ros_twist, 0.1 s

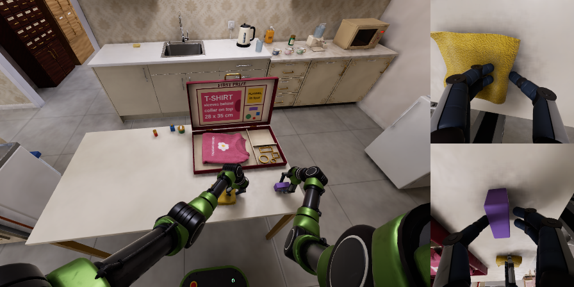R 526 -445 41, 0 26 -96, -100 1 0, 39, tips 0 -29 146, 12 26 147, -12 28 147. L 522 -156 25, 2 19 -98, -9 -98 -19, 25, tips 0 20 146, 12 -22 147, -12 -22 147. Base. Head -6 49. Camera 111 -10 937, 65 -6 -75, -10 -100 0

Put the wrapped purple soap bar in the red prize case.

right_twist: {linear: {x: 0.000, y: 0.000, z: 0.000}, angular: {x: 0.00, y: 0.00, z: 0.00}}
right_gripper: {position: 0.030}
right_thumb: {thumb_x: 0.000, thumb_y: -0.014, thumb_z: -0.005}
right_index: {index_x: 0.000, index_y: -0.016, index_z: 0.000}
right_middle: {middle_x: 0.000, middle_y: -0.014, middle_z: 0.000}
left_twist: {linear: {x: 0.000, y: 0.004, z: 0.002}, angular: {x: 0.00, y: 0.00, z: 0.00}}
left_gripper: {position: 0.015}
left_thumb: {thumb_x: 0.000, thumb_y: -0.013, thumb_z: 0.000}
left_index: {index_x: 0.000, index_y: 0.010, index_z: -0.004}
left_middle: {middle_x: 0.000, middle_y: 0.015, middle_z: -0.004}
cmd_vel: {linear: {x: 0.000, y: 0.000}, angular: {z: 0.00}}
head: {pan: 0.00, tilt: 0.00}
